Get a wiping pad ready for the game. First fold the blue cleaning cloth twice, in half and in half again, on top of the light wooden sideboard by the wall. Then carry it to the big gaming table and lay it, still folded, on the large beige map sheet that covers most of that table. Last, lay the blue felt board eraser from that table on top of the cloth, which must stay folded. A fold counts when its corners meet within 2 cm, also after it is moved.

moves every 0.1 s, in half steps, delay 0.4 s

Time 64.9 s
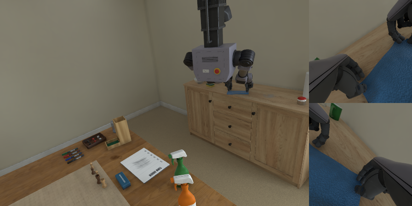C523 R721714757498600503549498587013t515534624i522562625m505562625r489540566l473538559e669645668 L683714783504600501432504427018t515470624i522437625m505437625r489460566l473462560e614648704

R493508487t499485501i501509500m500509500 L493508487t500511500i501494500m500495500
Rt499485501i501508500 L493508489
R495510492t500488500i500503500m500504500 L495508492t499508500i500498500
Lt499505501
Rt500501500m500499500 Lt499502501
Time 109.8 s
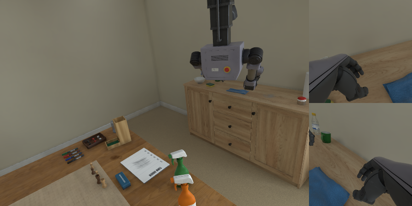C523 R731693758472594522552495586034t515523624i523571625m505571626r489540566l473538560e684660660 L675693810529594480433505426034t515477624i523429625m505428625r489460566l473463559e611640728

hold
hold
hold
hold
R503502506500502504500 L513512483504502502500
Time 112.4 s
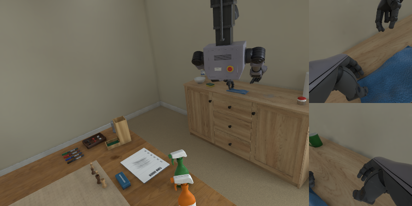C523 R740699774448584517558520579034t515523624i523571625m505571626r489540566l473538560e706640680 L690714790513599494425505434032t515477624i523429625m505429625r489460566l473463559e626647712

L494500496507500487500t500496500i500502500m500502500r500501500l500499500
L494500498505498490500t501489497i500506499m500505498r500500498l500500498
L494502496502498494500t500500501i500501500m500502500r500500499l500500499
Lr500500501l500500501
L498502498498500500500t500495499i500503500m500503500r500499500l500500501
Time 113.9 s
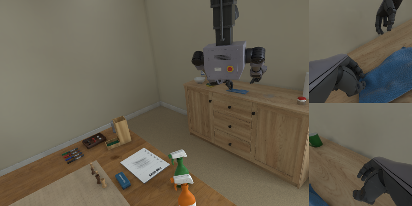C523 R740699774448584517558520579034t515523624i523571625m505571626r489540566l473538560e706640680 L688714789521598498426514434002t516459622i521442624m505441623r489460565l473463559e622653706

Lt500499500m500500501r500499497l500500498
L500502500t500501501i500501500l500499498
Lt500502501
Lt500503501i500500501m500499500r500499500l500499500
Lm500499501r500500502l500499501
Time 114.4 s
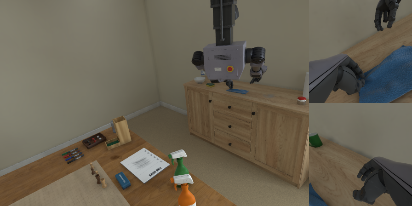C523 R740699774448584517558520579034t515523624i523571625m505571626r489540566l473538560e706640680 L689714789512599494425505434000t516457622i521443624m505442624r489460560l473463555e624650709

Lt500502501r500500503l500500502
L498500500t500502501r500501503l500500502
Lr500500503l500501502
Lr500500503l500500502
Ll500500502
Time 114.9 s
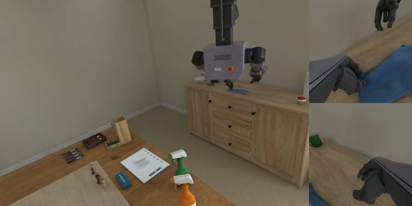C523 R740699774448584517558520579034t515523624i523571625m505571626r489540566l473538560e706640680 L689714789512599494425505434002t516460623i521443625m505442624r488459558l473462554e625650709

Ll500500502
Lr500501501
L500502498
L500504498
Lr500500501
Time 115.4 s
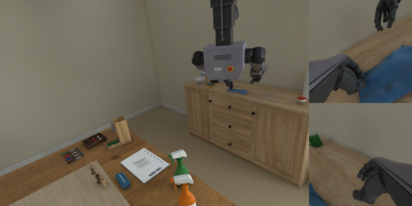C523 R740699774448584517558520579034t515523624i523571625m505571626r489540566l473538560e706640680 L688714789512599494425505434004t515461624i521443625m505442625r489459563l473462557e624650709

L498504500l500500501
L498506500
hold
L500506498500500502500t499501500
L502506500500500504500t499502500i500498500
L504506502t499505500i500497500m500497501r500500501
L504506502500500504500t500506500i500495500m500495501
L504504502m500496501
L504504502502500502500t499508501i500495500m500492501
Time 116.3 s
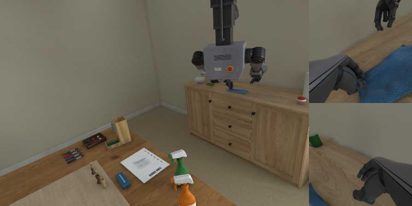C523 R740699774448584517558520579034t515523624i523571625m505571626r489540566l473538560e706640680 L689714789512599494425505434004t515462624i521443625m505442624r489460565l473462559e625650709

L504504502502500502500i500497500m500493502
L504504502502500504500t499510501i500495500m500489502
Li500498500m500492501
L502506502t500511500i500496500m500490501
Lt500510500i500497500m500492501
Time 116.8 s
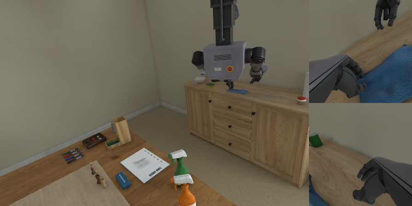C523 R740699774448584517558520579034t515523624i523571625m505571626r489540566l473538560e706640680 L690714790509599494425503434015t515467624i522437625m505439624r489460566l473462559e626647711

L500506500m500493501
Lm500495501
Lt500498500i500502500m500499500
Lt500490499i500505499m500505499r500500498l500500499
Lt501482497i499508498m500509498r500500497l500500497
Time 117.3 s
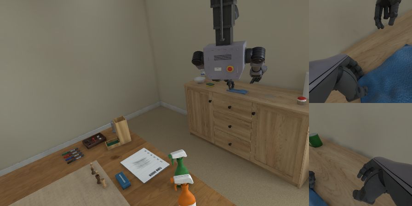C523 R740699774448584517558520579034t515523624i523571625m505571626r489540566l473538560e706640680 L691714791507600495425502434031t515477624i522432625m505429625r489460566l473462559e627645712

Lt502479495i499509498m500511497
Lt501487497r500500497
Lt500497500i500502500m500502500r500500497l500500498
Lt499503502l500500498
Lt499505502i500499501m500499502r500500497l500500498
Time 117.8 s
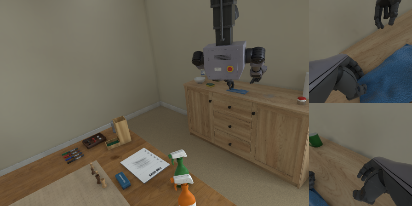C523 R740699774448584517558520579034t515523624i523571625m505571626r489540566l473538560e706640680 L691715791507600495425502434016t516466622i522437624m505434624r489460564l473462557e627645713

Lt499505502l500499498
Lr500499498
Lt500504502
Lm500499501r500499500
L502502500t500506502i500497501m500497502r500500502l500500502
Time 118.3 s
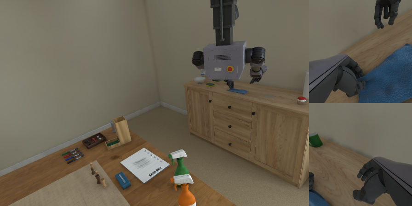C523 R740699774448584517558520579034t515523624i523571625m505571626r489540566l473538560e706640680 L691715791508600495425502434007t516461622i522440624m505439623r489460559l473462554e627645713

L504504502t499507501i500496501r500501506l500501505
L506504504t499511501i501492501m500493501l500502506
L506504504t499506501i500497500m500497501r500501506l500501504
L506504504t499509501i500496500m500494501r500500503l500500502
L504504502t500512501i501495500m500492501
L502506502t500514500i501492500m500488500
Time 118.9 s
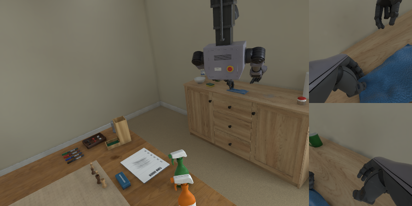C523 R740699774448584517558520579034t515523624i523571625m505571626r489540566l473538560e706640680 L691714791508600495425502434013t516465623i522438625m505438624r489459561l473461555e628644713

L502506500t500513500m500489500
Lt499511500m500495500
Lm500501500
Lm500504500
L498506498t500503501
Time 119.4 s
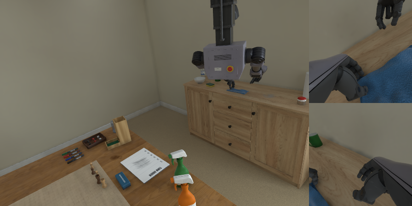C523 R740699774448584517558520579034t515523624i523571625m505571626r489540566l473538560e706640680 L693714793507600495425502434034t515477624i523429625m505428625r489460566l473462559e629640717

Lt500501501
Lt500500501
Lt499499500
Lt499498500
R496502498500496498500 Lt499498500
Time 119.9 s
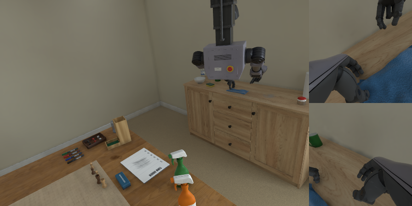C523 R740699774448584517558520579034t515523624i523571625m505571626r489540566l473538560e706640680 L693714793507600495425502434044t515485624i523426625m505426625r489460566l473462559e630639717

R490504495505486492500 Lt499497500
R483506493511476489500 Lt499496500
R479506490513472487500
R479506490513470485500 Lt499495500
R479506490511470485500 Lt500495500
R479506490511470485500 Lt500495500
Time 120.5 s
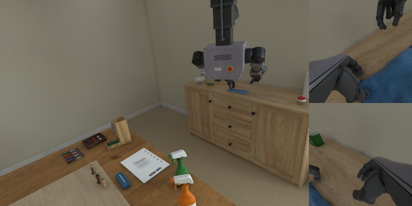C523 R739699774449585516554517582034t515523624i523571625m505571626r489540566l473538560e706641679 L693714793507600495425502434043t515484624i523426625m505426625r489460566l473462559e630639717

R481506490513470487500 Lt500495500
R481508488513470485500 Lt500495500
R481508488513472485500
R479506490511472487500
R479506488511470487500
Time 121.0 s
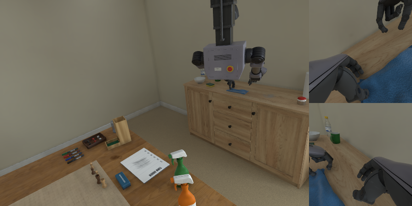C523 R734701771457589513531501595034t515523624i523571625m505571626r489540566l473538560e703646675 L693714793507600494425502434041t515482625i523426625m505426625r489460566l473462559e630639717

R481506490513470485500
R479508488513470485500
R477508488511470485500
R479506490511470487500 Lt500497499
R481506490511470487500
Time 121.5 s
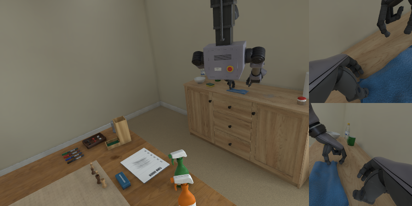C523 R729703768466593513503487599034t515523624i523571625m505571626r489540566l473538560e702650672 L693714793507600495425502434039t515480625i523426625m505426625r489460566l473462559e630639717

R481508488513470485500 Lt500498499
R479508488513470485500
R479508488511470485500 Lt500499500
R483508491511474487500 Lt501500500
R483514491509478489500
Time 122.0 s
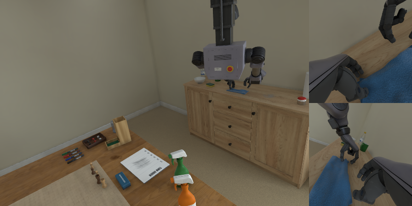C523 R724704766475596516474477594034t515523624i523571625m505571626r489540566l473538560e701652670 L693714793507600495425502434038t515479624i523426625m505426625r489460566l473462559e630639717

R483520489507482493500 Lt500501501
R487528491
R493530493 Lt500501501
R496518496500500500500
Lt500501500
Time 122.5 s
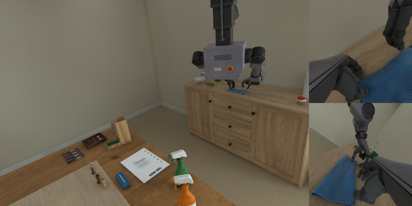C523 R719707763484596522448473581034t515523624i523571625m505571626r489540566l473538560e699654668 L693714793507600495425502434038t515479624i523426625m505426625r489460566l473462559e630639717

hold
Lt500502500
hold
hold
Lt500502501
R498502498
Lt500503501
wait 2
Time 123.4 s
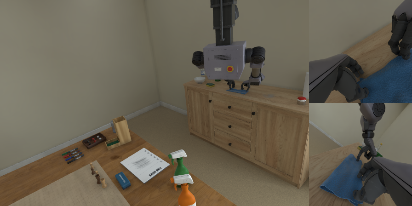C523 R717712762484596522444473578034t515523624i523571625m505571626r489540566l473538560e699654668 L693714793507600495425502434038t515479624i523426625m505426625r489460566l473462559e630639717

hold
L497506494502500498500
R500504498 L497504494504500494500
L497504494505500492500t500503500
R498504498 L496504496504500494500
R498504496 L494506500
R497504494 L494506501
R497504492 L490506501t500503500
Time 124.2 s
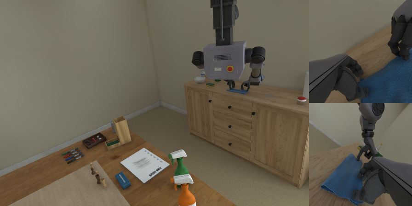C523 R717712762484596522444473578034t515523624i523571625m505571626r489540566l473538560e699654668 L693714793510599497425505434039t515480625i523426625m505426625r489460566l473462559e629642715

R497504492 L488506501
R497504492 L490506501
R497504492 L490504503
R497504492t501497501 L490504503t498503500
R497504492 L490504503t497503500
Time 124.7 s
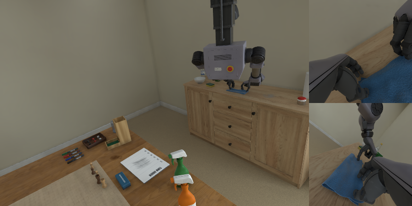C523 R717713761484596522444473578032t515524624i523571625m505571626r489540566l473538560e698655667 L692714794511599498425508434039t516480624i523426625m505426625r489460566l473462559e627644714

R499504494t501496501
Rt500495501 Lt497502500
Rt500494501
Rt500493501 Lt497501500
hold
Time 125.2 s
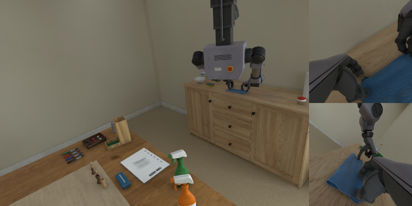C523 R716713760484596523444472578031t515526624i523571625m505571626r489540566l473538560e698656665 L690714795511599498426507434040t516481624i523426625m505426625r489460566l473462559e626645714

Rt500492501 Lt497501500
hold
Rt500491501 Lt497500500
hold
L498504498502502498500t497501500i500499500m500499500
Rt500491500 L498504496510508499500
Rt500491500 L499502494516514497500t499499500i500502500m500502500
Rt500491500 L497502490516516497500t500499500i500501500m500501500
Rt500491501 L495504490514514499500r500500499l500500499
L495506492510510501500t500498500i500502500m500502500r500501500l500500501
L495506492508506503500t499497500i500505500m500505500r500500501
L495504494506502504500r500500501l500500501
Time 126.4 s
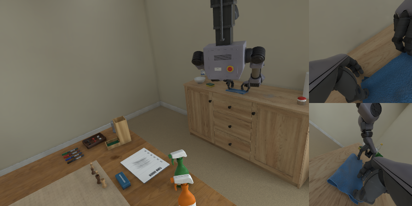C523 R716713760484596523444472578033t515524624i523571625m505571626r489540566l473538560e697656665 L690714794513599503422512438041t515481624i523425625m505426625r489460566l473462559e625647712

L495504494504498504500t498498501i500505500m500504500
Rt499492502 Lt498499501
Lt499502501i500501500r500500499
Lt499501500i500501500m500501500l500500499
Lt499500500
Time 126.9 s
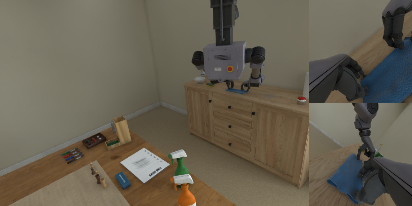C523 R716713760484596523444472578034t516523624i523571625m505571626r489540566l473538560e697656665 L689714793511599511418516445030t517475624i523430625m505431625r489460567l473462560e624651708

L498504498
L496504498502498502500t499501500
L496504496501498506500t499500500
Rt498492500 L500506496499498514500r500500499
L502506498497500518500l500500499
L502504500497500518500i500501500m500501500r500500501l500500501
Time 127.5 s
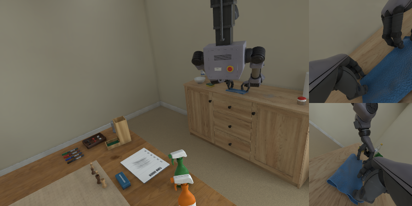C523 R716712760484596523444472578034t516523625i523571625m505571626r489540566l473538560e697656665 L689714793510599512418515444024t516473624i522433625m505433625r489460566l473462559e624651707

L502504500497500514500r500500501l500500501
L500502500499500508500r500499500l500501500
L498502498500498504500r500500499l500500499
L498504500498492502500t499500500
L498504502498486500500r500500499
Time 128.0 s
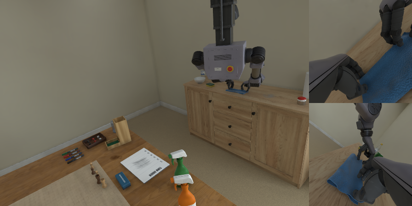C523 R716713760484596522444472578034t515523624i523571625m505571626r489540566l473538560e697656665 L689714792499599510418505443022t517470624i522434625m505433625r489460565l473462559e627648709

L496504504496482498500l500500499
L494504503496482498500
L494504505496482498500t500501500i500499500l500499500
L496504504498482498500m500499500r500500501l500500501
L496504504498482498500t499502500i500498500r500500502l500500502
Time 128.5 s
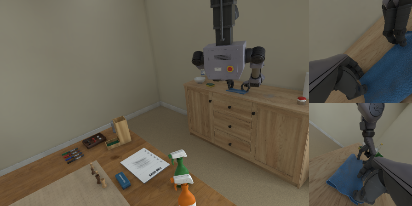C523 R716712760484596522444472578034t515522624i523571625m505571626r489540566l473538560e697656665 L689714793494599509421501438022t516472624i522435625m505434625r489460565l473462559e629646710

L496504504498484500500
L496502502500490500500t499502501i500498501
Rt499493501 Li500498501
L498504500t498501501
hold
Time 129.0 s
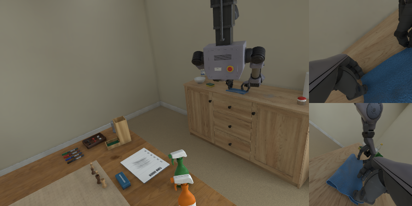C523 R716712760484596522444472578034t515522624i523571625m505571626r489540566l473538560e697656665 L688714794496600505432501426023t516472624i522434625m505434625r489460565l473462559e629645710

hold
R500504496 Lt498501500
R500494496 Li500499500
R499484494
R485478487t500496500
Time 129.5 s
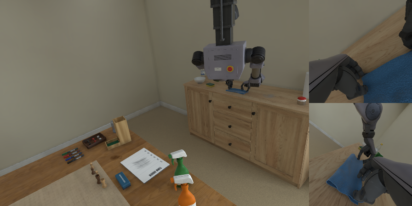C523 R716712760484596522444472578034t515523624i523571625m505571626r489540566l473538560e697656665 L688714795496600505436501423025t516473625i522433626m505433625r489460566l473462560e630645710

R466478479t501504500 Li500499500
R452488470t501506499 Lt499501500
R450498468t501506499
R460510473
R475516482
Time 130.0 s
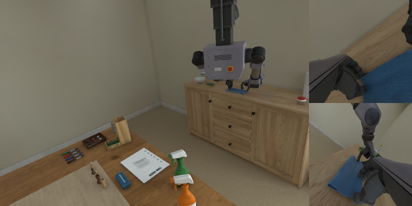C523 R714709758484596522444473578040t514516625i523571625m505571626r489540566l473538560e696658663 L688714795496600505436501423026t515474624i522433625m505433625r489460566l473462560e630645710

R491516491
R496514498 Lt500503500i500498499m500498500
R496510498 L498504498
R494504496 L496504496t500504500i500497500m500498500
R493500493 Lt500505501m500498500
